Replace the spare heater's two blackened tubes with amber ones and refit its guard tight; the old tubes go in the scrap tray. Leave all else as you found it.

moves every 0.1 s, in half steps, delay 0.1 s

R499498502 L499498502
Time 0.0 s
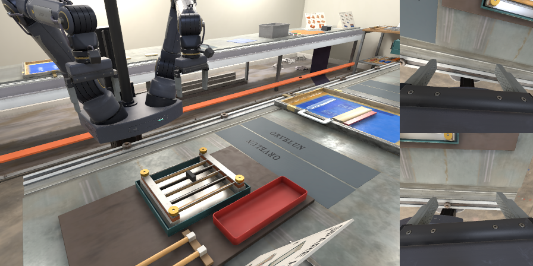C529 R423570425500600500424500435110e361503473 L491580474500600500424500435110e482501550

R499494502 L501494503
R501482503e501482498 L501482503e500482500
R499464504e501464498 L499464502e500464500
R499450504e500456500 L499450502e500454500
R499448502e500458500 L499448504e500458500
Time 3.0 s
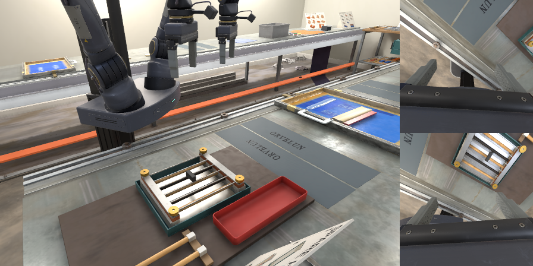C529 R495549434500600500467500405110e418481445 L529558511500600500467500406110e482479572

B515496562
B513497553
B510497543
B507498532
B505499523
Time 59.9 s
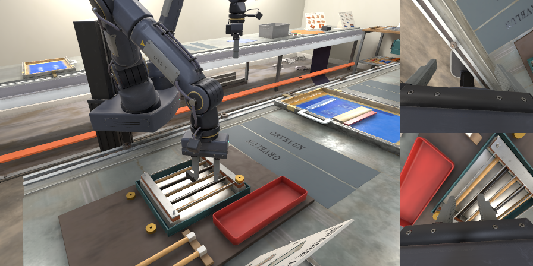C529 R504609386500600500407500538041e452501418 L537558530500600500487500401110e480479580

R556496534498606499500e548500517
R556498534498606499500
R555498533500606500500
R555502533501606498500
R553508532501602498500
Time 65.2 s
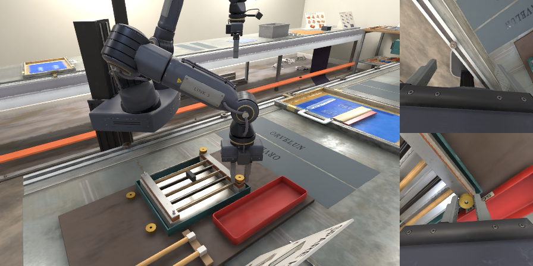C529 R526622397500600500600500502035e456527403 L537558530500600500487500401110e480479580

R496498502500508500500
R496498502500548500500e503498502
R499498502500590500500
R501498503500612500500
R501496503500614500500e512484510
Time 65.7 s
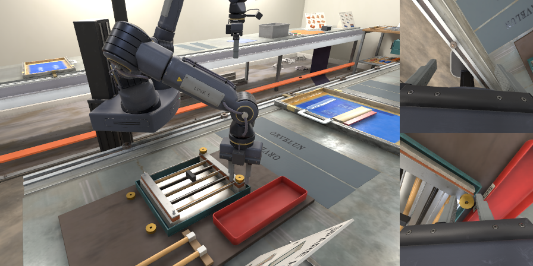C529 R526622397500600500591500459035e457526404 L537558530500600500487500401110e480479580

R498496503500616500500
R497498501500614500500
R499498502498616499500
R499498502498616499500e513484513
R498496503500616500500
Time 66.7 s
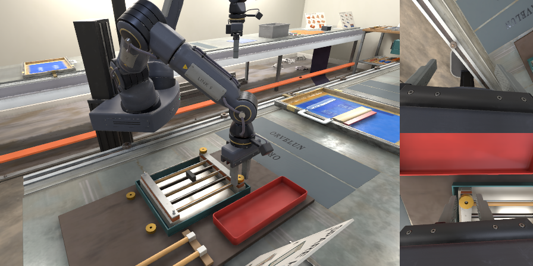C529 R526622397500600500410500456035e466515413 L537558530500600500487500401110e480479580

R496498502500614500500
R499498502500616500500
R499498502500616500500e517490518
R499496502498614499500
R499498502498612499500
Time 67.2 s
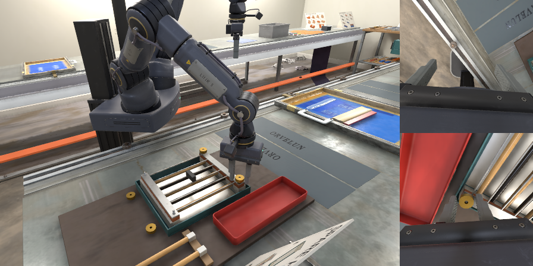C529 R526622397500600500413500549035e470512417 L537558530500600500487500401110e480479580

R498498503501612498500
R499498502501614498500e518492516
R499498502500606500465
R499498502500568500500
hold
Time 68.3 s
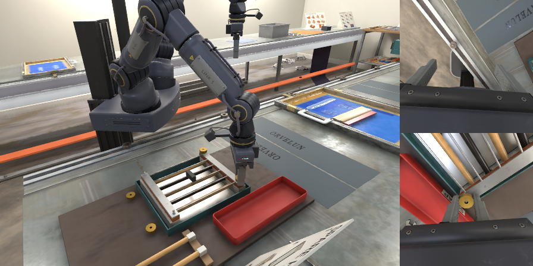C529 R526622397500600500492500600026e475509422 L537558530500600500487500401110e480479580

R496498502497384501500e478512476
R497498501500380500500
R497498501500378500500
R497498501500382500500
R497498501500382500500e481516478
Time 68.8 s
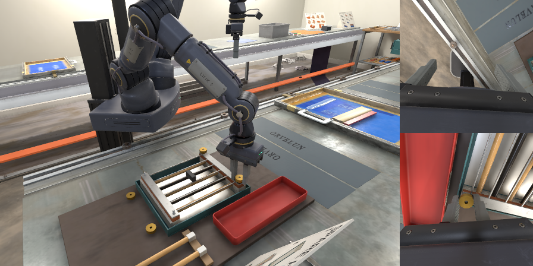C529 R526622397500600500408500540026e469512417 L537558530500600500487500401110e480479580

R497498501500382500500
R497498501498380499500
R499498502498380499500e481518478
R499498502500378500500
R499498502500380500500
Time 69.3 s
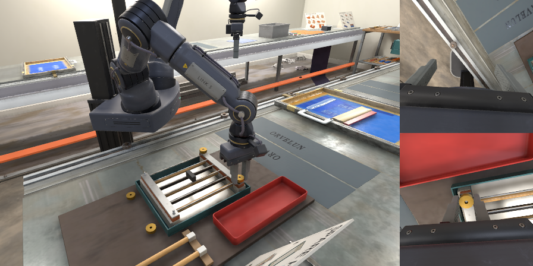C529 R526622397500600500417500444026e465515412 L537558530500600500487500401110e480479580

R499498502500382500500
R499498502498380499500e483522482
R499498502498380499500
R499498502500378500500
R499498502500382500500e487522484
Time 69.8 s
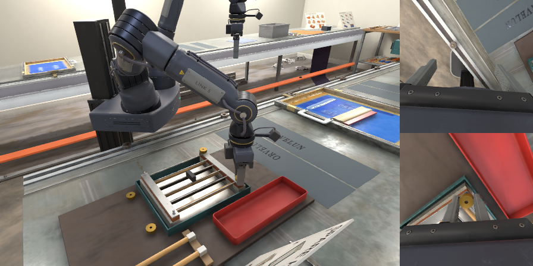C529 R525622397500600500515500401026e460520407 L537558530500600500487500401110e480479580

R499498502498380499500
R499498502498382499500
R498498503498380499500e488524485
R498498503498378499500
R498498503500388500510
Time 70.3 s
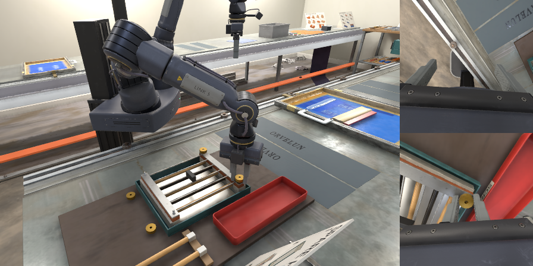C529 R526622397500600500595500470026e457526403 L537558530500600500487500401110e480479580

R498498503500432500509
R498498503498474499500
hold
hold
hold
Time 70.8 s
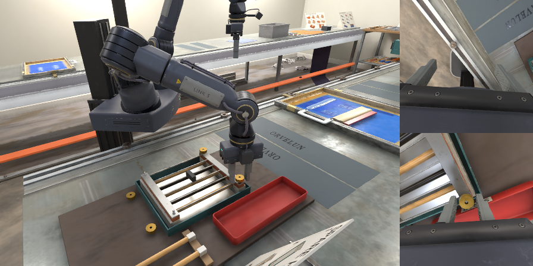C529 R526622397500600499597500523036e455528402 L537558530500600500487500401110e480479580

hold
hold
R499498502500548500500e503498502
R499498502501596498500
R498496503501614498500
R498496503500614500500e514484511
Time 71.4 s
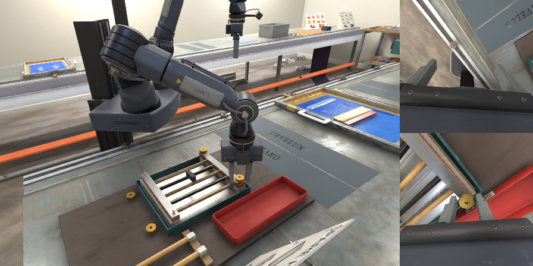C529 R526622397500600500599500489035e456527403 L537558530500600500487500401110e480479580

R499496502500616500500
R499498502500614500500
R499498502500614500500
R499498502500616500500e514486511
R499496502501614498500
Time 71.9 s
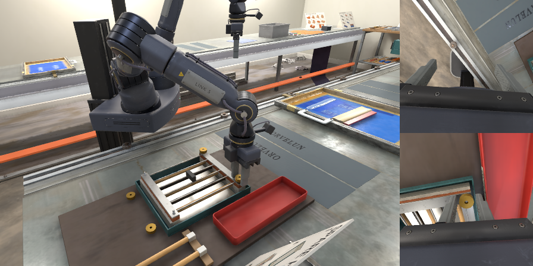C529 R526622397500600500537500407035e460521407 L537558530500600500487500401110e480479580

R497496501501612498500
R498498503500612500500
R498498503500614500500e517488514
R499498502500616500500
R499498502500614500500
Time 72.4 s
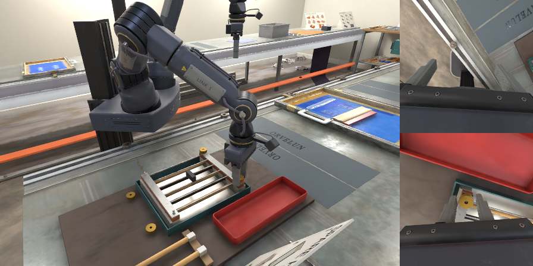C529 R526622397500600500429500430035e464516412 L537558530500600500487500401110e480479580

R501496503500614500500
R498496503500614500500e515488517
R497498501501612498500
R497498501500614500500
R499496502500616500500
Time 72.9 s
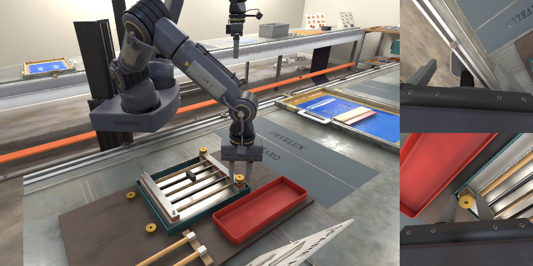C529 R526622397500600500402500518035e468512416 L537558530500600500487500401110e480479580

R501498503498614499500e519488519
R498498503498616499500
R498498503500604500465
R499498502500566500500
R499498502500526500500
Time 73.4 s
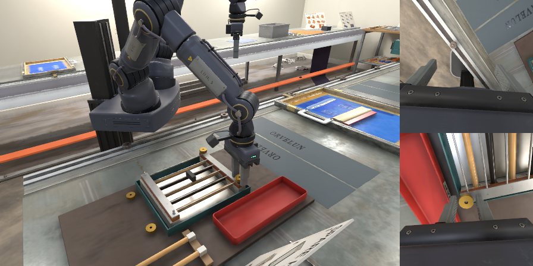C529 R526622397500600500473500596034e474509422 L537558530500600500487500401110e480479580

hold
R497498501500492500500
R496498502500450500500
R496498502500404500500e481512478
R497498501500384500500
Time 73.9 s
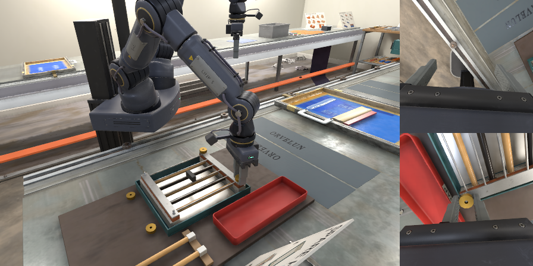C529 R526622397500600500454500589026e472510420 L537558530500600500487500401110e480479580

R497498501500380500500
R497498501500378500500
R497498501500382500500e480518475
R499498502500380500500
R499498502500378500500
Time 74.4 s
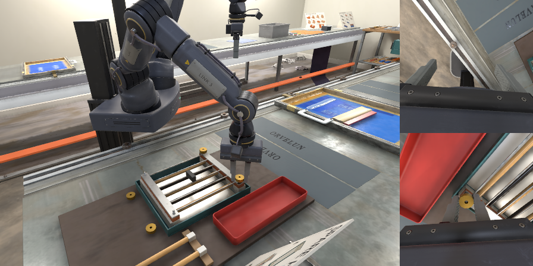C529 R526622397500600500400500499026e467513414 L537558530500600500487500401110e480479580

R499498502500378500500e483520479
R499498502500380500500
R499498502498378499500
R499498502498380499500e484522480
R499498502498382499500
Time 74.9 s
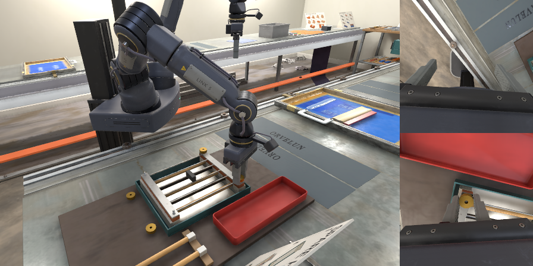C529 R525622397500600500449500414026e463517410 L537558530500600500487500401110e480479580

R499498502500382500500
R499498502498380499500
R499498502498380499500e487522484
R499498502498382499500
R499498502498382499500
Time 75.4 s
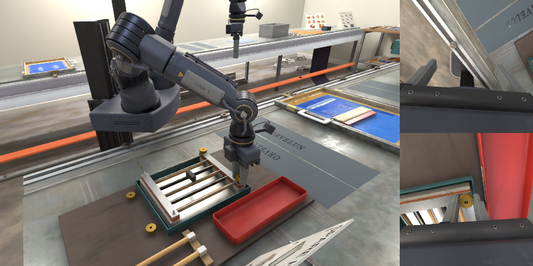C529 R526621397500600500564500423026e458523405 L537558530500600500487500401110e480479580

R498498503498380499500e488524485
R498498503498380499500
R498498503498378499500
R498498503498386499510e490522489
R498498503500428500509
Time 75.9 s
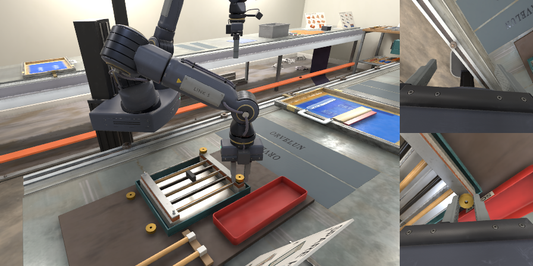C529 R526621397500600500597500522026e455529402 L537558530500600500487500401110e480479580

R498498503500474500500
hold
hold
hold
hold
hold
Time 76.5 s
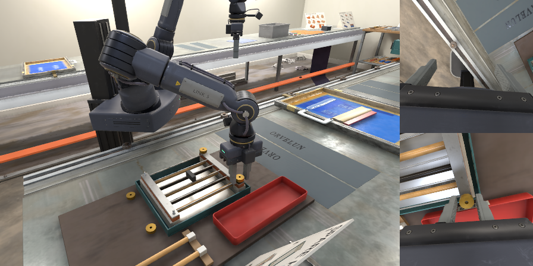C529 R526621397500600500591500542035e454529401 L537558530500600500487500401110e480479580

R499498502500548500500
R499498502500594500500
R499498502500612500500e508482510
R499498502498616499500
R498498503500616500500
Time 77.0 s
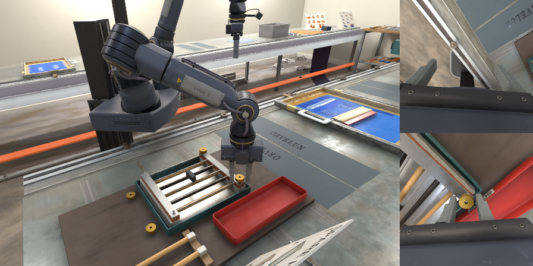C529 R526622397500600500595500467035e457526404 L537558530500600500487500401110e480479580

R498496503501614498500e510482511
R499496502500616500500
R499498502500616500500
R499496502500616500500e513484513
R496498502500614500500
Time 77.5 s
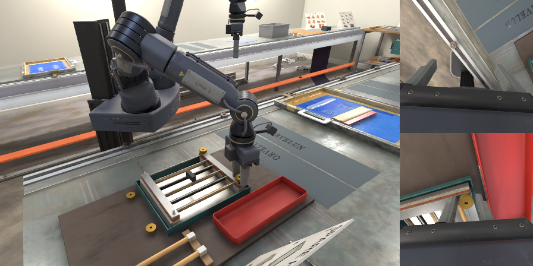C529 R526621397500600500516500401035e460520407 L537558530500600500487500401110e480479580

R497498501500614500500
R501498503500616500500e515484514
R499498502500616500500
R499498502500612500500
R499496502500616500500
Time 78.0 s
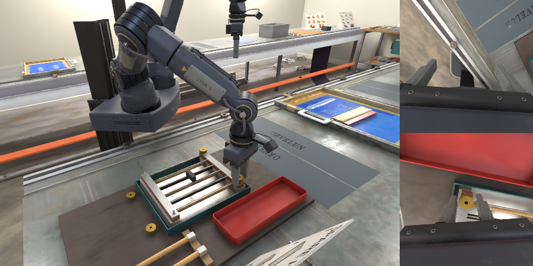C529 R526622397500600500428500430035e463517410 L537558530500600500487500401110e480479580

R498496503498614499500e513486516
R498498503498614499500
R496498502501616498500
R499496502501614498500
R499498502500614500500
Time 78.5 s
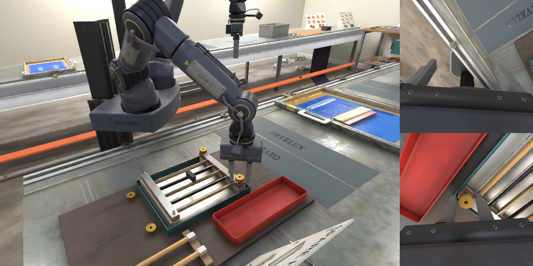C529 R525621397500600500404500529035e468512416 L537558530500600500487500401110e480479580

R499498502500616500500e520492518
R499498502500606500465
R499498502500566500500
R499498502500522500500
hold
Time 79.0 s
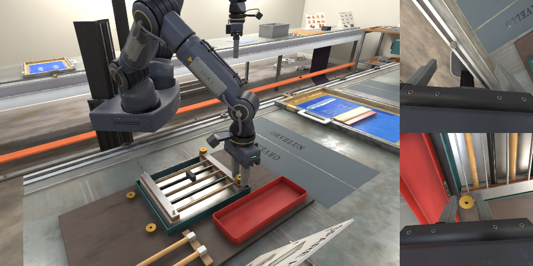C529 R526622397500600500457500590035e473510420 L537558530500600500487500401110e480479580

hold
R499498502498500499500
R499498502498492499500
R499498502500450500500
R499498502500406500500
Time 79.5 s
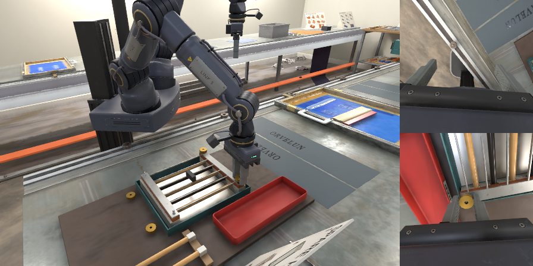C529 R526622397500600500444500583026e472510420 L537558530500600500487500401110e480479580

R499498502500384500500e479514477
R499498502500380500500
R499496502500382500500
R499496502498380499500e481516478
R499498502498380499500
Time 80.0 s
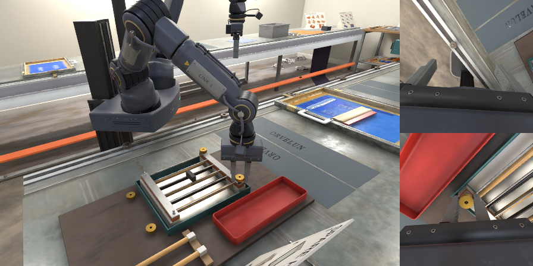C529 R526622397500600500401500488026e466513414 L537558530500600500487500401110e480479580

R499498502500380500500
R499498502500380500500e483520479
R499498502500380500500
R499498502500380500500
R499498502498380499500e483522482
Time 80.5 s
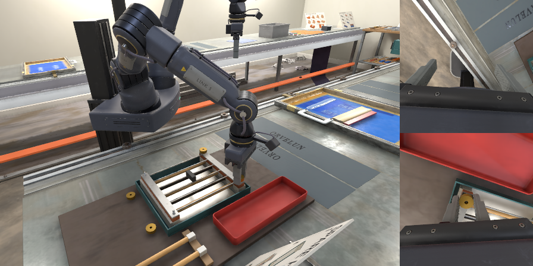C529 R526621397500600500468500405026e462518409 L537558530500600500487500401110e480479580

R499498502498382499500
R499498502500378500500
R499498502500380500500
R499498502498378499500e485522486
R499498502498380499500
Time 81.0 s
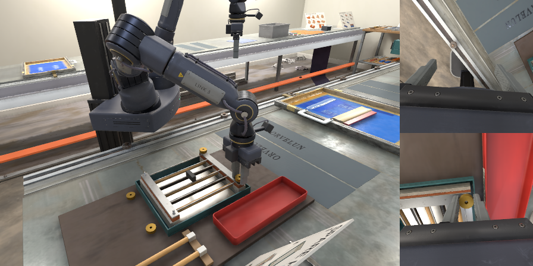C529 R526621397500600500571500430026e458523405 L537558530500600500487500401110e480479580

R498498503500382500500
R498498503500380500500e490524486
R498498503500378500500
R498498503500378500500
R499496502498388499500e492520490
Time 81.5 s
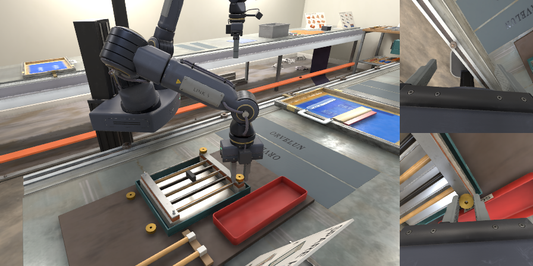C529 R526621397500600500597500523026e455528402 L537558530500600500487500401110e480479580

R499494502500432500500
R499490502500474500500
hold
hold
hold
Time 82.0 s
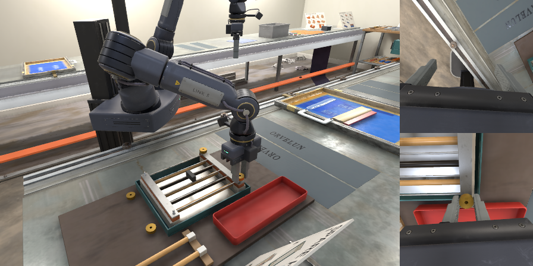C529 R526620397500600500580500561026e454530401 L537558530500600500487500401110e480479580

R498472503500504500500
R501448506500514500500
R507442514500548500500
R515454524500584500500e514468519
R519470529500602500500e522476517
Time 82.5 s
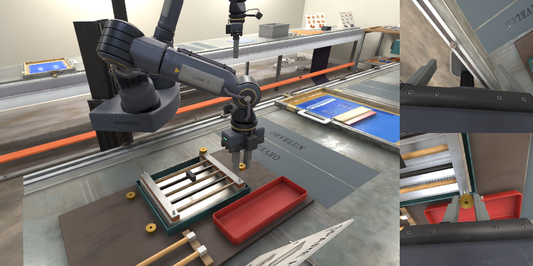C529 R528610400500600500596500529026e455523404 L537558530500600500487500401110e480479580

R521486530500608500500e527482517
R522496529500612500500e531484518
R522506529500608500500e532490516
R521522530501608498500e536498514
R519544526500598500500e537512510
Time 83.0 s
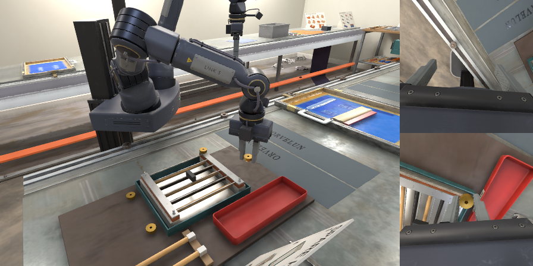C529 R533610406500600500582500443026e461519408 L537558530500600500487500401110e480479580

R511564517500558500500
R503580507500524500500
R499576502
R499564502
R498544503
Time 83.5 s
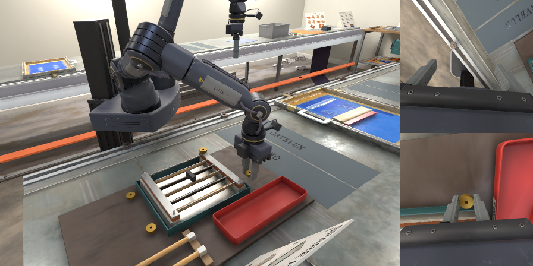C529 R535629409499600500555501417026e469527408 L537558530500600500487500401110e480479580

R498528503498500499512
R499512502
hold
hold
hold
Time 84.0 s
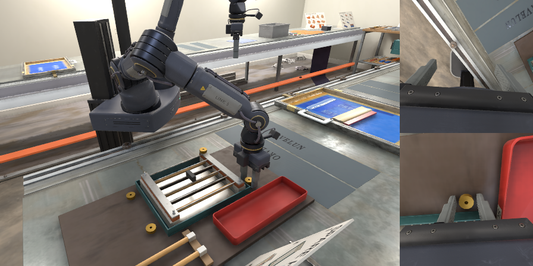C529 R535634409500600500555500417038e471531407 L537558530500600500487500401110e480479580

hold
R497474501
R497450501e484476502
R498426503e478464505
R497412505500504500500
R489412510500524500500
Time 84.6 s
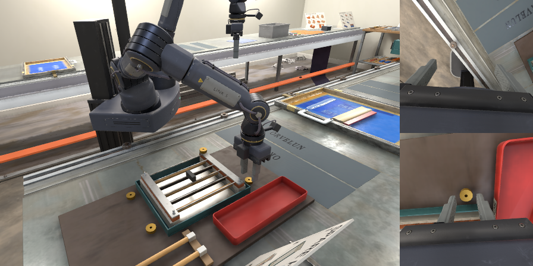C529 R535623409500600500555500417038e467522409 L537558530500600500487500401110e480479580

R479422517500550500500
R470446524500576500500
R463472528502594501500e480454523
R460490532503602499500e484462521
R462496530501600498500e488464523
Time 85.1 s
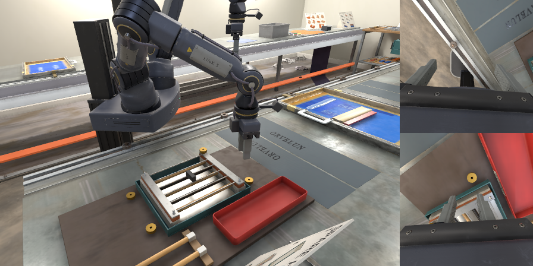C529 R529609414500600500505500400038e462510414 L537558530500600500487500401110e480479580

R462498530500602500500e491464528
R460498532502602501503e493466529
R462498533500602500500e493466529
R462498530500600500500e493468526
R462498530500602500500e491470528
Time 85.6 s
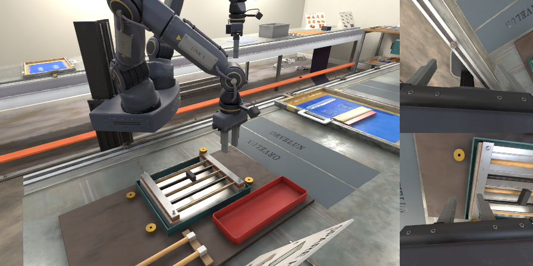C529 R518608422500600499416500446041e458498423 L537558530500600500487500401110e480479580

R462498530500602500500
R460498532500602500500
R460498532501602498500
R460498532501604498500
R462498530500600500500
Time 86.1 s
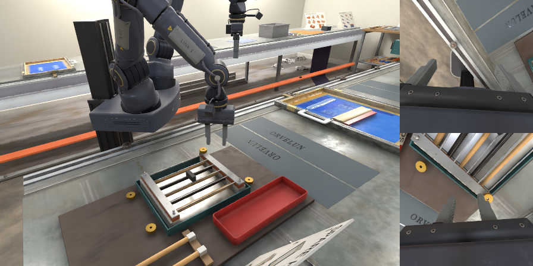C529 R509608429500600500404500528041e456492430 L537558530500600500487500401110e480479580

R462504530502600501500
R462510530502598501500e496488517
R470516524500576500500e505496508
R481522514500546500500
R490516508500522500500
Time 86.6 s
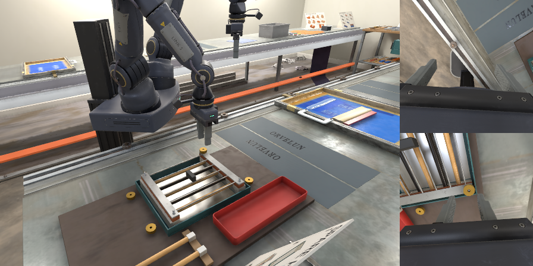C529 R499611437500600500463500593041e456488436 L537558530500600500487500401110e480479580

hold
hold
hold
R500512500
R502526501
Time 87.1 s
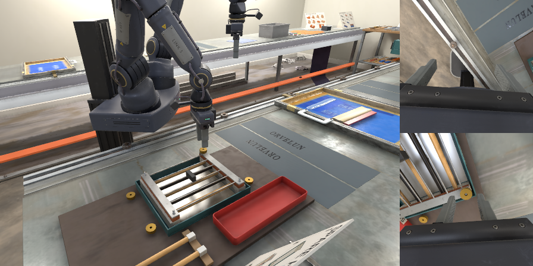C529 R499613437500600500469500595041e458488436 L537558530500600500487500401110e480479580

R502532501e536514500
R499528502e538510508
R499524502e532510506
R497520501e526510505
hold
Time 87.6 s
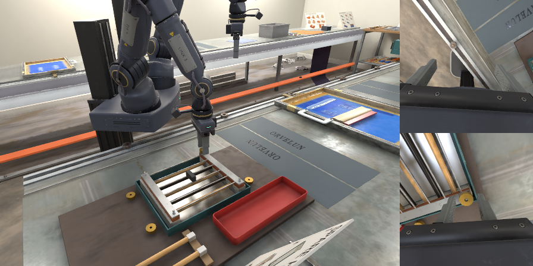C529 R499621437500600500468500595041e465491436 L537558530500600500487500401110e480479580

R499502502
hold
R499498502500498500460
hold
hold
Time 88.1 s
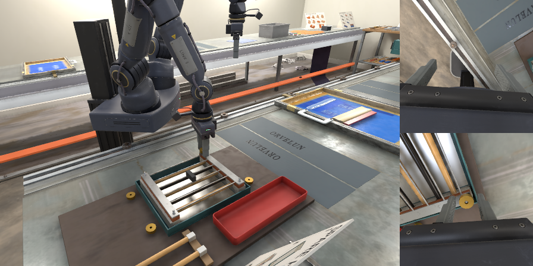C529 R499622437500600500468500595041e467492436 L537558530500600500487500401110e480479580

hold
hold
hold
hold
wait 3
R497498501498452499500e501500498
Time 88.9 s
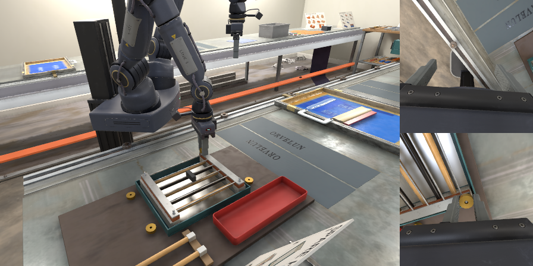C529 R499622437500600500468500595025e467492436 L537558530500600500487500401110e480479580

R497498501498402499500
R497498501500380500500
R497498501500382500500
R497498501500378500500
R499498502500382500500
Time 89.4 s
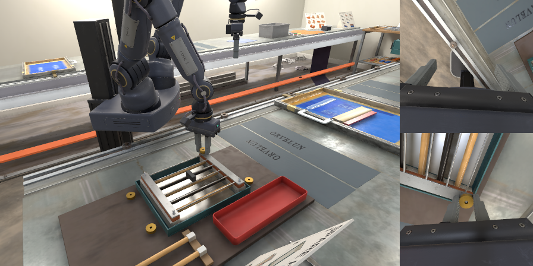C529 R499622437500600500409500542025e465493433 L537558530500600500487500401110e480479580

R499498502500380500500
R499498502500380500500e482514472
R499498502500382500500
R499498502500380500500
R499498502500380500500
